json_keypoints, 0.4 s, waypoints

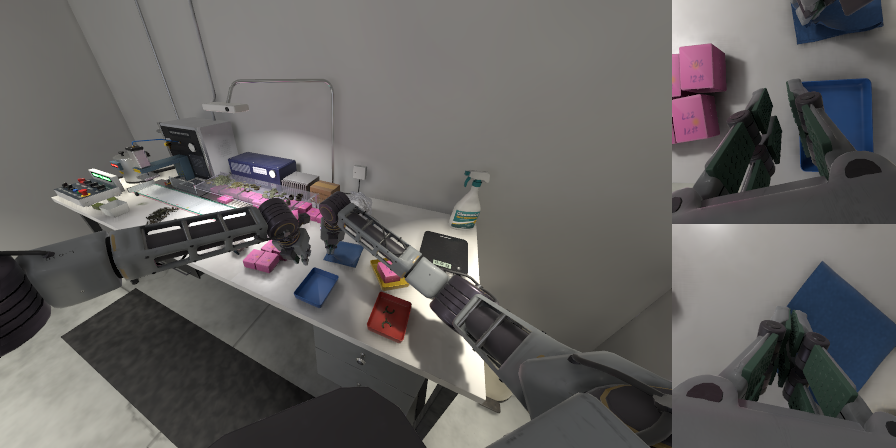R 726 -219 805, 35 -4 -93, -27 -96 -7, 2. L 636 -96 871, 39 -25 -88, -53 -85 1, 18. Camera 99 -24 1352, 78 -27 -56, -33 -95 0
{"right": {"points": [683.7, -214.9, 917.3, 729.1, -208.8, 805.8, 723.1, -229.6, 804.4]}, "left": {"points": [588.4, -66.4, 976.9, 625.5, -112.7, 870.9, 645.6, -80.2, 870.7]}}

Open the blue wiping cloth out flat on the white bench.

{"right": {"points": [678.0, -342.6, 947.8, 732.1, -284.6, 857.2, 728.7, -301.3, 846.7]}, "left": {"points": [658.1, -167.5, 924.9, 686.3, -220.0, 819.0, 712.0, -191.7, 818.7]}}
